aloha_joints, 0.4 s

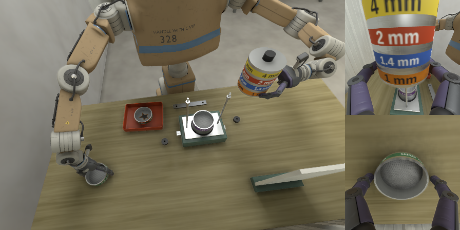R joints 84 38 -126 32 -51 27 23, 495 -541 24, 14 -3 -99, 24 97 0, 117, tips 0 -67 146, 0 66 147. L joints 65 50 -54 82 -46 58 141, 443 155 350, -5 -100 0, -100 5 0, 91, tips 0 56 146, 0 -52 147. Torso joints 466. Base. Camera 720 -190 774, -49 8 -87, 27 96 -6
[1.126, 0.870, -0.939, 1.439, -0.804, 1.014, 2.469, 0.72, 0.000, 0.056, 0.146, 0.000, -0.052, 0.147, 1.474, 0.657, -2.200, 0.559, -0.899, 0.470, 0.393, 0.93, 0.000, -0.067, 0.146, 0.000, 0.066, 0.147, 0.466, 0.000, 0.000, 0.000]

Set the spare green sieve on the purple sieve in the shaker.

[1.126, 0.870, -0.937, 1.440, -0.804, 1.014, 2.471, 0.61, 0.000, 0.018, 0.142, 0.000, 0.003, 0.132, 1.466, 0.652, -2.199, 0.552, -0.893, 0.471, 0.394, 0.87, 0.000, -0.060, 0.146, 0.000, 0.061, 0.147, 0.466, 0.000, 0.000, 0.000]
